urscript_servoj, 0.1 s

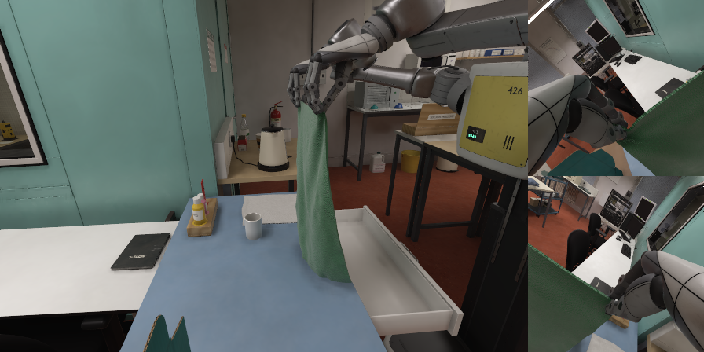R joints 86 64 -61 128 57 -86 84, 639 -139 1291, 22 6 -97, 98 0 22, 0, tips 17 44 135, 25 56 136, 5 53 136, -11 51 132. L joints 95 64 -70 125 59 -78 79, 651 120 1310, 25 -2 -97, -96 13 -25, 0, tips 17 -42 135, 25 -54 136, 6 -54 137, -11 -51 132. Torso joints 801. Base. Camera 806 680 1381, -6 -93 -36, -100 8 -4
servoj([1.5002, 1.1113, -1.0633, 2.2275, 0.9997, -1.4972, 1.4707]) # right
rq_move(255) # right
set_thumb([0.017, 0.044, 0.135]) # right
set_index([0.025, 0.056, 0.136]) # right
set_middle([0.005, 0.053, 0.136]) # right
set_ring([-0.011, 0.051, 0.132]) # right
servoj([1.6520, 1.1214, -1.2181, 2.1801, 1.0272, -1.3563, 1.3793]) # left
rq_move(255) # left
set_thumb([0.017, -0.042, 0.135]) # left
set_index([0.025, -0.054, 0.136]) # left
set_middle([0.006, -0.054, 0.137]) # left
set_ring([-0.011, -0.051, 0.132]) # left
set_torso([0.801])
set_base([0.000, 0.000, 0.0000])

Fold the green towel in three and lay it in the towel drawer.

servoj([1.5463, 1.0958, -1.0852, 2.2285, 0.9748, -1.5783, 1.4855]) # right
set_thumb([0.022, 0.081, 0.117]) # right
set_index([0.020, 0.034, 0.126]) # right
set_middle([0.006, 0.042, 0.129]) # right
servoj([1.6721, 1.0999, -1.2458, 2.1955, 0.9964, -1.4372, 1.4943]) # left
set_thumb([0.022, -0.078, 0.117]) # left
set_index([0.020, -0.034, 0.126]) # left
set_middle([0.005, -0.041, 0.129]) # left
set_ring([-0.011, -0.052, 0.132]) # left
